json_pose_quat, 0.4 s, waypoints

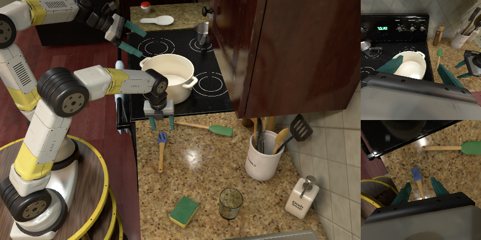R 514 193 103, 8 12 -99, 99 -8 7, 62. L 435 452 331, 80 0 -60, -12 -98 -16, 110. Camera 542 -727 1091, 3 69 -72, 100 -5 0
{"right": {"position": [0.514, 0.193, 0.103], "rotation": [0.015, -0.731, -0.678, -0.070], "gripper": 0.062}, "left": {"position": [0.435, 0.452, 0.331], "rotation": [0.045, -0.890, 0.091, -0.445], "gripper": 0.110}}

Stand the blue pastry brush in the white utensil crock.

{"right": {"position": [0.510, 0.228, 0.071], "rotation": [-0.061, -0.725, -0.683, 0.063]}, "left": {"rotation": [0.045, -0.890, 0.092, -0.445]}}
